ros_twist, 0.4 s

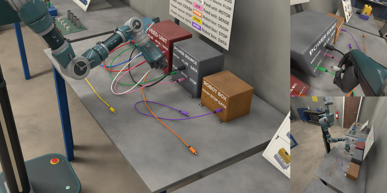R 601 -241 102, 40 6 -92, 2 -100 -5, 2, tips 17 35 106, 19 57 108, 7 46 62, -10 44 56, -22 42 50. Base. Camera -196 -1547 989, 39 72 -57, 88 -48 0

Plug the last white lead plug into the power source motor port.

twist: {linear: {x: 0.006, y: -0.001, z: -0.008}, angular: {x: 0.00, y: -0.01, z: 0.02}}
gripper: {position: 0.000}
thumb: {thumb_x: -0.003, thumb_y: -0.010, thumb_z: 0.009}
index: {index_x: -0.003, index_y: 0.009, index_z: 0.009}
middle: {middle_x: 0.000, middle_y: 0.000, middle_z: 0.000}
ring: {ring_x: 0.000, ring_y: 0.000, ring_z: 0.000}
little: {little_x: 0.000, little_y: 0.000, little_z: 0.000}
cmd_vel: {linear: {x: 0.000, y: 0.000}, angular: {z: 0.000}}
